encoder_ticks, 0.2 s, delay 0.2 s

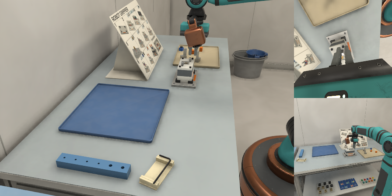R joints -14 -7 104 0 82 -85, 570 123 107, 1 0 -100, -99 -15 -1, 12. Camera 254 1189 495, 39 -78 -48, -90 -44 -2
1893,1966,3235,2049,2986,1082,12

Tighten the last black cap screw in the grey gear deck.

1894,1967,3249,2051,2971,799,12
